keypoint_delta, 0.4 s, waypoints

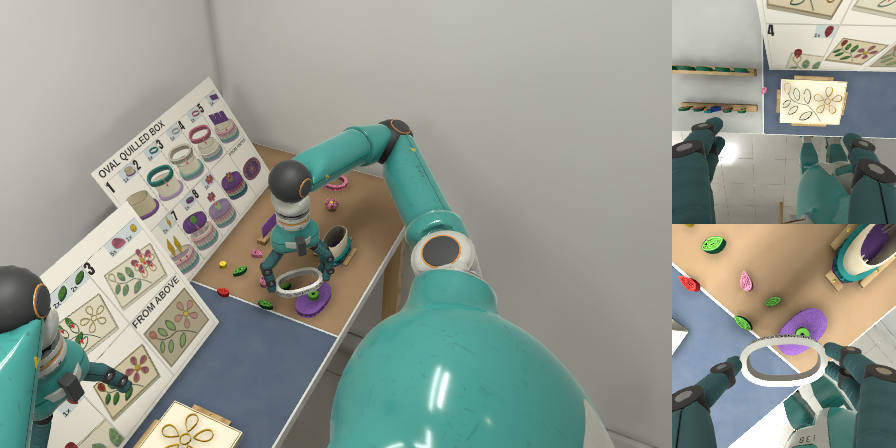R -81 824 787, 1 100 1, 93 -1 36, 88, tips 0 -54 146, 12 50 147, -12 51 147. L -318 655 372, 0 100 0, 45 0 89, 126, tips 0 75 145, 12 -74 147, -12 -74 147. Base. Camera 915, -1 66 75, 100 1 0

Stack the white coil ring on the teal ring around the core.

R539500596538500470465500527t500514500i500489500m500489500 L500500500500500500500500500 B500500500
